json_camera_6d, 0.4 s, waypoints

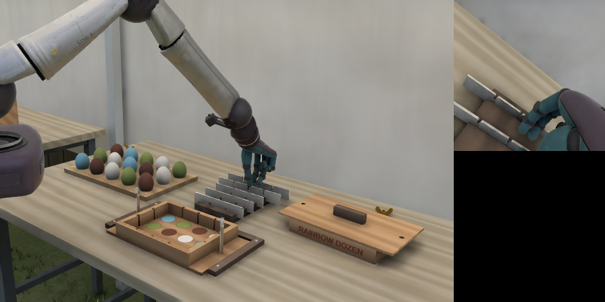R 73 79 1296, -3 96 29, 61 -21 76, 16, tips 15 31 125, 24 62 126, 6 62 126, -10 40 66, -21 39 59. Base. Camera 515, 3 -96 -29
{"arm": {"position": [0.073, 0.079, 1.296], "rotation": [-0.792, -0.200, 0.577, 0.610, -0.209, 0.764], "gripper": 0.016, "thumb": [0.015, 0.031, 0.125], "index": [0.024, 0.062, 0.126], "middle": [0.006, 0.062, 0.126], "ring": [-0.010, 0.040, 0.066], "little": [-0.021, 0.039, 0.059]}, "base": [0.000, 0.000, 0.000]}

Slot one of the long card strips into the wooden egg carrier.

{"arm": {"position": [0.074, 0.088, 1.299], "rotation": [-0.796, -0.203, 0.571, 0.605, -0.215, 0.767], "gripper": 0.014, "thumb": [0.015, 0.034, 0.125], "index": [0.024, 0.059, 0.126], "middle": [0.006, 0.059, 0.126], "ring": [-0.010, 0.040, 0.067], "little": [-0.021, 0.039, 0.060]}, "base": [0.000, 0.000, 0.000]}
